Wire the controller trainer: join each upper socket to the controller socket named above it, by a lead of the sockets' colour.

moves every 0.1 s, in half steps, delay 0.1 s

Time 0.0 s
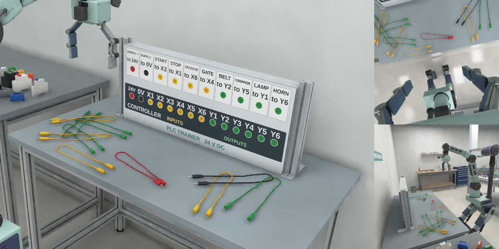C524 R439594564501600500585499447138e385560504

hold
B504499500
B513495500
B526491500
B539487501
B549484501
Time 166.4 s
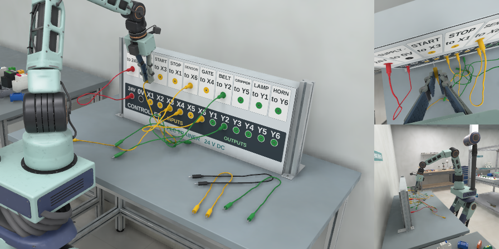C524 R472635663520594528582500443011e409543573

R514498520
R505500507
hold
hold
hold
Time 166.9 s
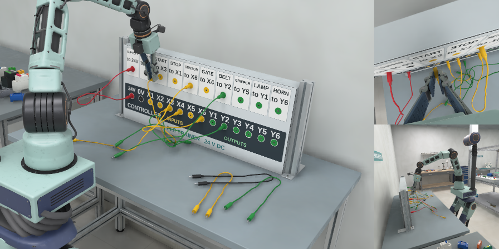C524 R475634666520594529582500443011e411546578

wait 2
R500500502
R502498504
R504498504
R505500507
R507500509
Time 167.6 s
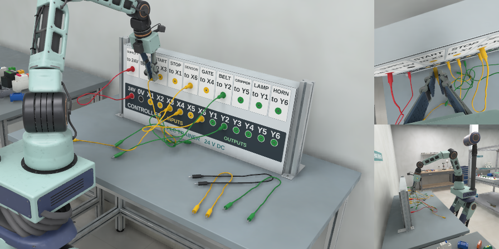C524 R475634667520594529582500443011e411546578

R507500509
R507500509
R507500511
R509500511
R507498511
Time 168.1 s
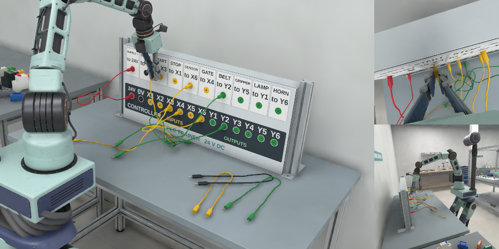C524 R477634669520594528582500443011e412548581

hold
hold
hold
R507500509
R511500513
R512500517
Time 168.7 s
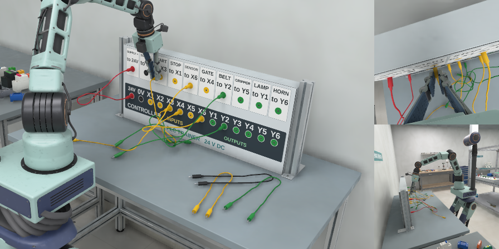C524 R477634670519594528582500443011e413549582

R514500522
R515500524
R517500524
R516500522
R516498522504500496500
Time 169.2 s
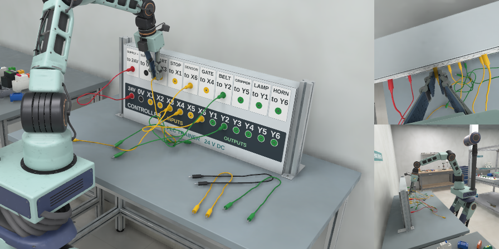C524 R478634671519595526582500443011e414551584

R510498515
R505498509504500496500
R504498504
hold
hold
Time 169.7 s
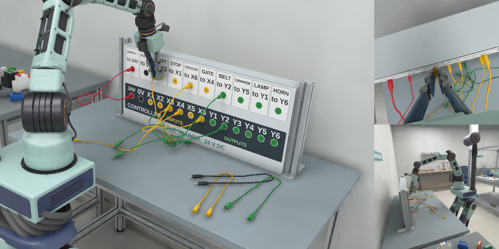C524 R478634671519594527582500443011e414550583

hold
R500500500500500500500
hold
hold
hold
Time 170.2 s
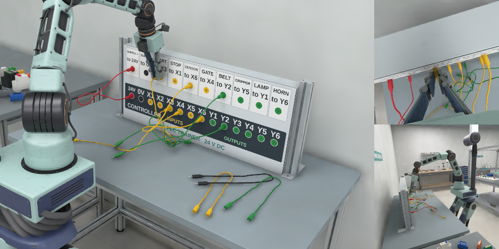C524 R478634671519594527582500443011e414550583

R500502500500500500516
hold
hold
R500500500
R500494500
R498476496502500500500
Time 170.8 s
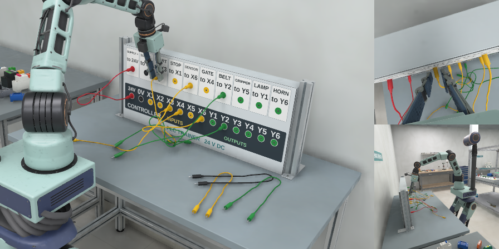C524 R478635671519594527582500443027e414550583

R498454486502502500500
R503444456500512498500
R512448433500522498500
R517468425500530500500
R524488430500536500500
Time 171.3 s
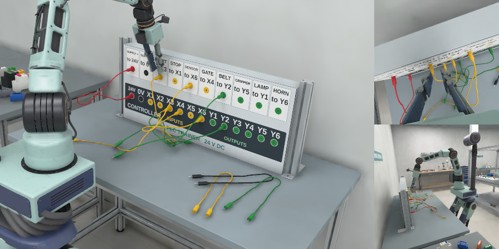C524 R479624663522594527577500436027e411544575

R525502442500538498500
R524506446500540498500
R524506446500540498500e476502499
R524508448498540498500
R524510448498538498500
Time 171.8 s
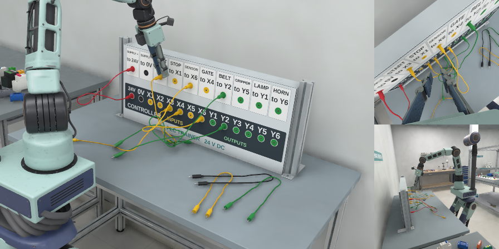C524 R486623646531593519550501413027e406540569

R526512449500540498500
R526512449500540498500
R524514450498538498500
R526514451498538498500
R526514451500538498500
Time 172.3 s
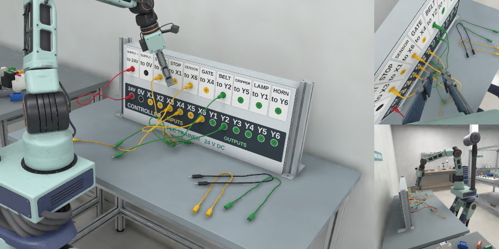C524 R492626632537593506516500401027e402542571

R526516451500540498500
R526516451498540498500
R528518451498540498500
R528518453498538498500e500528536
R530518451498538498500
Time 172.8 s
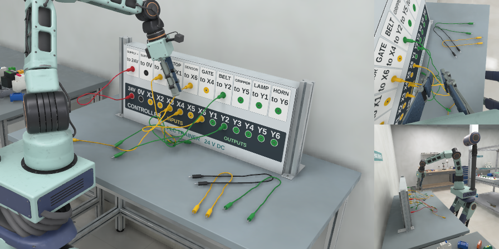C524 R499630619539592492479500402027e401547577

R527518455498538498500
R530520453498540498500
R530522453498540498500
R529522455498538498500
R530522453498538498500
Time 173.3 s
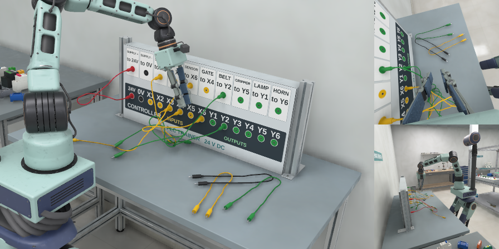C524 R507636606535591477445500416027e404555587

R529524455498538498500
R529526455498538498500
R529526455498538500500
R531526455498538500500
R531526457498538498500
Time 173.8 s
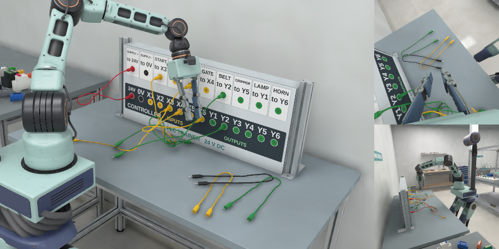C524 R516642594525590465419500441027e415563595

R531526457498540498500
R531528455498540500500
R533530455498538500500e560544517
R531530455496538500500e561546513
R531530457496538500500
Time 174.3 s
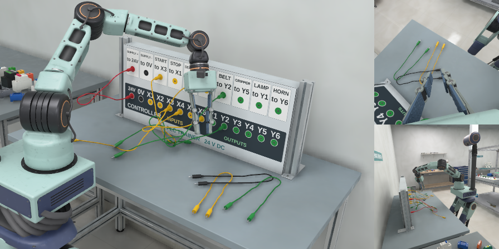C524 R524650582511589456403500475027e430573600

R531530457498538500500
R531530455498538498500
R531530455498538500500
R531530457498538500500
R533532455498540500500
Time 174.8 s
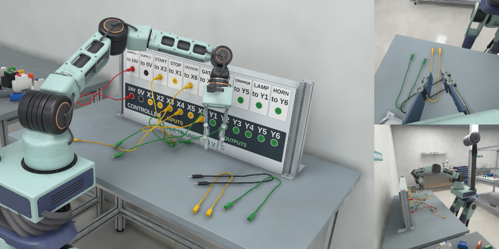C524 R532658570495588453401500511027e449584599

R531534455498540500500
R531534455498538502500
R531536455498538502500
R534544446498538500500
R535554442498534500500
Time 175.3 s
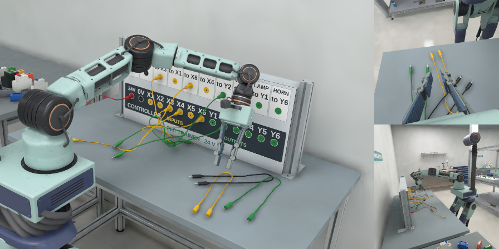C524 R541667558477586455411500546027e470595590

R528564445500524500500e553550458
R519568454500512500500
R507554475
R501538488500500498500
R498520496
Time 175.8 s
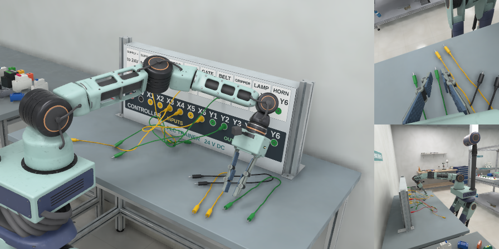C524 R547683545468586460421500562027e484606581

hold
hold
R500500502
hold
R500500500
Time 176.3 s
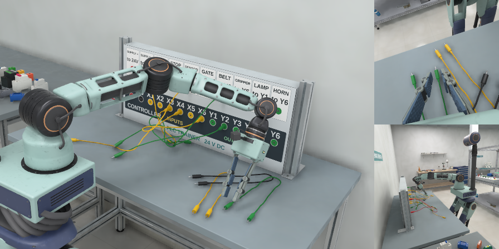C524 R547686545469586460421500562027e483607581

hold
R500504498
R500508496
R500510498
R500510500
R500512500
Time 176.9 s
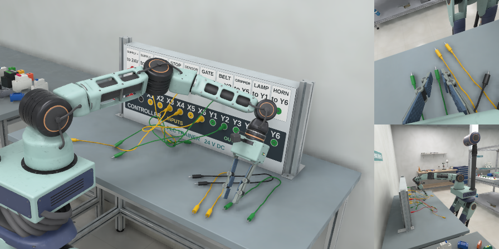C524 R547687544469586460421500562027e484608581

R500512498
R500512500502500498500
R500512500
R500510500500500500500
R500512500
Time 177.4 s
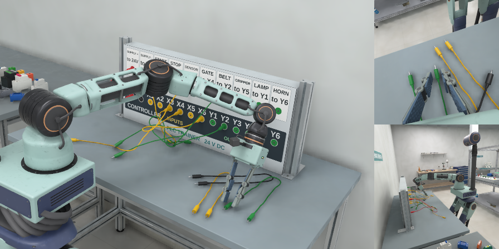C524 R547691544469587461421500562027e484609581

R500512500
R500512500
R500500500
hold
hold
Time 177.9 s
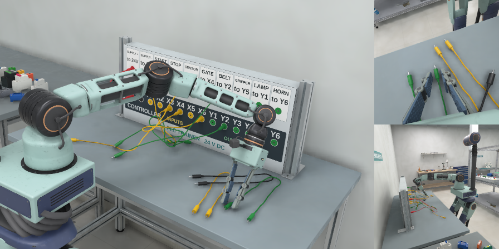C524 R547692544469586460421500562027e484610581

hold
hold
hold
R500500500500500500473
hold
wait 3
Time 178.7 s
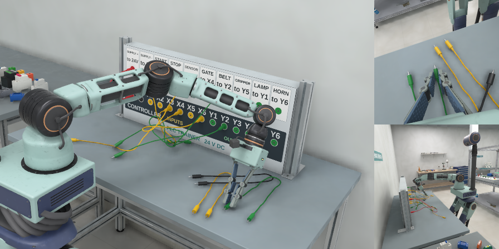C524 R547692544469587460421500562012e484610581

hold
hold
hold
R500492500
R502470502
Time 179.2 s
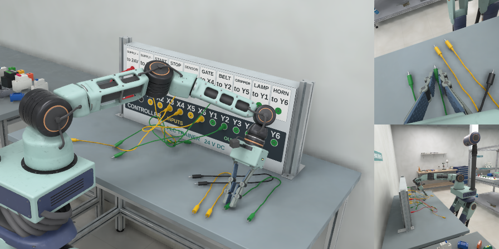C524 R547692544469587460421500562011e484610581

R503454506500494500500
R507452513500480500500
R508462517500468500500
R510472519500462500500
R510484517500462500500
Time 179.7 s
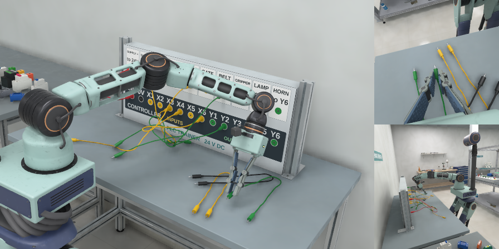C524 R548682546475587457414500551011e480603584

R510488517500462500500
R508490517500462500500
R508490517500462500500e463486528
R508492517500462500500e463486526
R510492517500462498500e465486524
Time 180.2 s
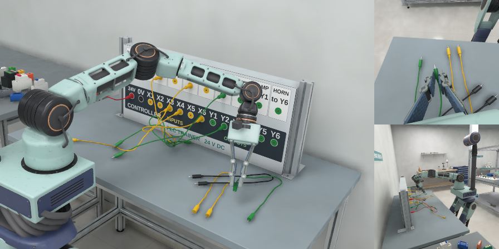C524 R551678551491587451401500517011e471599591

R510492517500462498500e465480520
R510490517500462500500e466476516
R508492517500464500500
R510492517500462500500
R508492517500462500500
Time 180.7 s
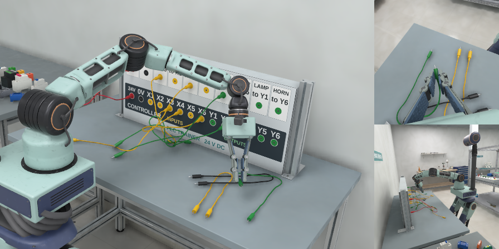C524 R554676556509587451402500482011e462593596

R508492515500462500500
R508494515500462500500
R510492515500462498500
R510492517500464500500
R508492517500462500500
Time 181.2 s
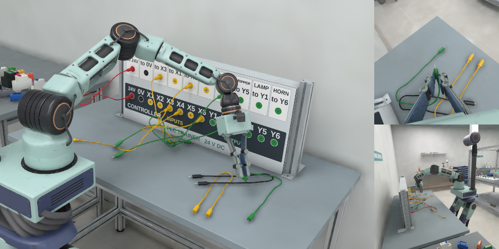C524 R556674560526587458414500448011e455585597

R508494515500462500500
R508492515500462500500
R510492515500462500500
R510492515502462500500
R510492515502462500500
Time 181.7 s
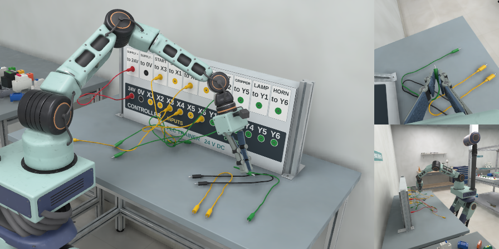C524 R559672564539587469438500422011e452574593

R510492515500464500500
R510492515500462500500
R510494517500462500500
R511494513502462500500
R512494515502462500500
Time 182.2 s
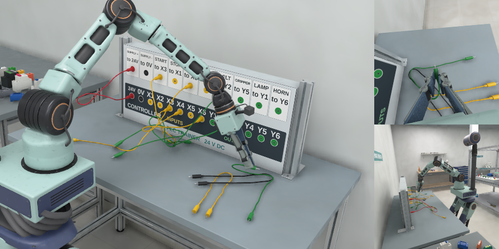C524 R561670569547587484469499405011e454562583

R511492513502462500500
R510492515500462500500
R512492515500462500500
R512492515502462500500
R512492515502462500500
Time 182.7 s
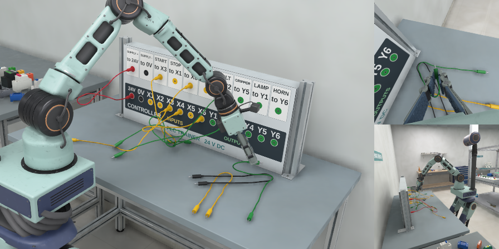C524 R564668573550587501504499400011e461553566

R512492515502462500500
R512492517500462498500
R512494515500462498500
R512494515502462500500
R514492516502460500500e530508447
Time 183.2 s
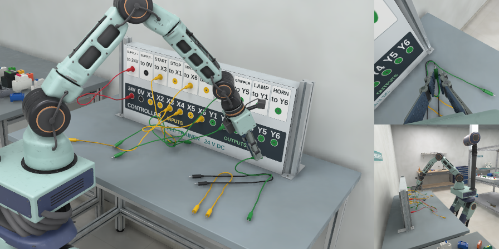C524 R568667577547586519538499408011e469550549

R514494516502460500500e530512453
R514496518502462500500e531516455
R516496516500464498500e531520461
R518494520500462498500e532526467
R521496527502466500500e533530480
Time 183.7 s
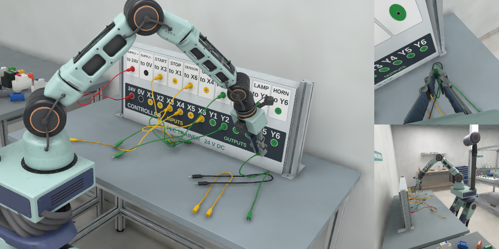C524 R572665581537586534568500427011e477553536

R530496538502472500500
R531498544500482500500
R526500539
R517500526
R509500513
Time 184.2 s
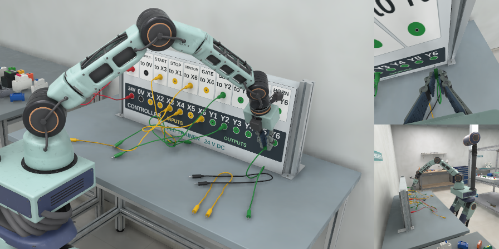C524 R579664591528587541582500443011e485562537

R504500504502500498500
hold
hold
hold
hold
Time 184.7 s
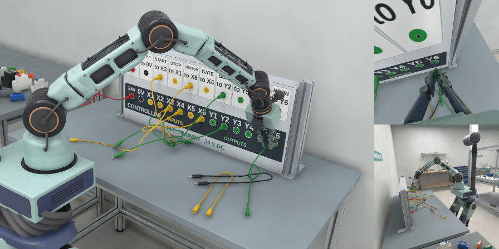C524 R580664592529586542582500443011e486563538

hold
hold
R502500500
R504502500
R506504501
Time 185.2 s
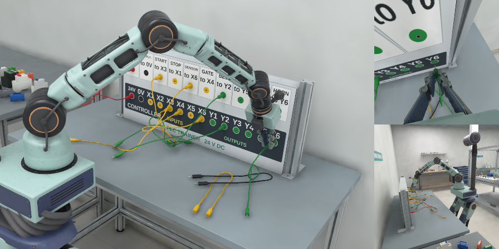C524 R580664592529586542582500443011e486563538

R507502505
R507500509
R507498511
R507500509
R507500509
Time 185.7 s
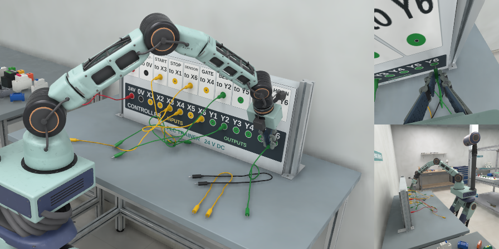C524 R582665594529586542582500443011e487565539

R507500509
R505498507
hold
hold
hold
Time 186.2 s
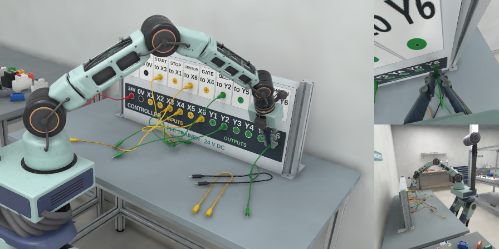C524 R583665595528586542582500443011e488566540

R507498509
R511498513
R514498518
R514498518
R516500520
R516500522
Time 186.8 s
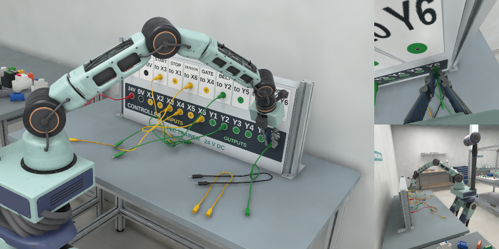C524 R583665596527587541583501444011e489568542

R516498522502502498500
hold
R509498513502500496500
R503498506
R500498504
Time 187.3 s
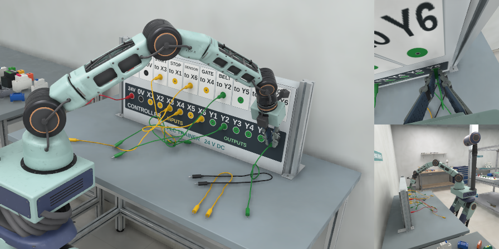C524 R584665597527588540583501444011e489569543

hold
hold
R500500500500500500500
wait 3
R500500500500500500516
hold
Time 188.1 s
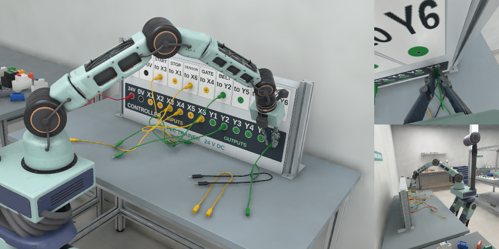C524 R584665597528587541583500444011e488568542

hold
hold
R498496498
R493478491
R486460482502504500500
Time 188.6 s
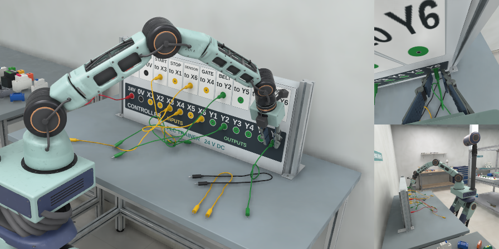C524 R584665597528587540583500444027e488568542

R481452474502516500500
R477458469500528500500
R479472471500536500500
R481486472500540500500
R485498472498540502500
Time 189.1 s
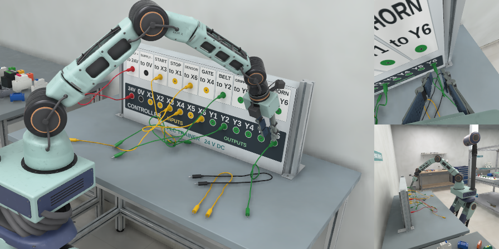C524 R579654590535586536571500429027e478556541

R485502474498540502500
R487506474500538500500
R487508472500540500500
R487510472498540502500
R487510476498540500500
